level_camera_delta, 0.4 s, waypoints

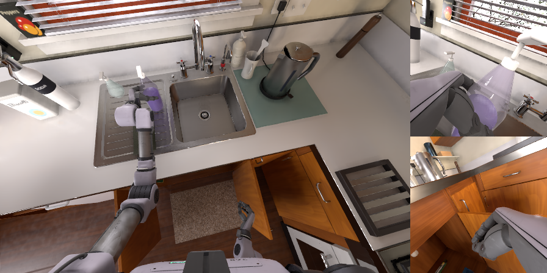R 204 880 -66, -33 58 75, 92 3 38, 0, tips 15 41 124, 21 51 125, 5 50 125, -11 51 122, -29 52 109. L -288 569 471, 49 57 65, 80 0 -60, 82, tips 12 0 125, 25 -99 127, 5 -95 125, -15 -93 122, -38 -93 108. Base. Camera 1629, 0 93 37, 100 0 0

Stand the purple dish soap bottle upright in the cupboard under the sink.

R500500500t501502499i500498500m500499499r500500500l500500500 L474478412500499500485t506471499i499514503m500508500r500500500l500500501 B500500500
